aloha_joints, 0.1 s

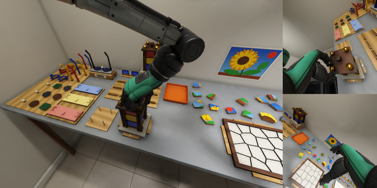R joints 130 80 -68 109 -87 104 -151, 408 -364 418, 1 0 -100, 100 -1 1, 96, tips 15 -12 123, 21 106 124, 4 106 125, -13 107 122, -28 104 102. L joints 142 8 -123 101 126 -100 173, 406 67 182, 0 0 -100, 22 -98 0, 25, tips 15 -27 124, 24 -67 126, 6 -66 125, -10 -40 66, -22 -39 60. Torso joints 208. Base. Head 9 33. Camera 161 13 462, 72 13 -68, 15 -99 -3
[2.471, 0.140, -2.155, 1.754, 2.206, -1.746, 3.015, 0.26, 0.015, -0.027, 0.124, 0.024, -0.067, 0.126, 0.006, -0.066, 0.125, -0.010, -0.040, 0.066, -0.022, -0.039, 0.060, 2.261, 1.404, -1.192, 1.901, -1.514, 1.816, -2.635, 1.00, 0.015, -0.012, 0.123, 0.021, 0.106, 0.124, 0.004, 0.106, 0.125, -0.013, 0.107, 0.122, -0.028, 0.104, 0.102, 0.208, 0.000, 0.000, 0.000, 0.151, 0.581]

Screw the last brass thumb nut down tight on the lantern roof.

[2.482, 0.128, -2.172, 1.756, 2.216, -1.726, 3.007, 0.16, 0.015, -0.032, 0.124, 0.024, -0.061, 0.126, 0.006, -0.062, 0.126, -0.010, -0.040, 0.066, -0.021, -0.039, 0.060, 2.262, 1.404, -1.192, 1.900, -1.513, 1.817, -2.635, 1.00, 0.015, -0.012, 0.123, 0.021, 0.106, 0.124, 0.004, 0.106, 0.125, -0.013, 0.107, 0.122, -0.028, 0.104, 0.102, 0.208, 0.000, 0.000, 0.000, 0.151, 0.580]
